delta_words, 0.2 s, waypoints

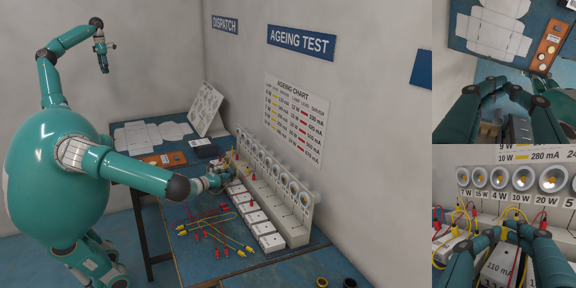R 46 738 1176, 79 4 61, 61 -12 -78, 6, tips 0 -12 145, 12 11 147, -12 12 146. L -617 357 1641, 0 100 0, 54 0 -84, 0, tips 0 6 145, 12 -3 146, -12 -3 146. Base. Camera 824, -2 45 89, 100 3 0

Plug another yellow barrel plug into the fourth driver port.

R right 0 close 6t500505498i500495498m500495498 L right 0 tipaway 0 open 1t500499499i500501499m500501499 B499500500
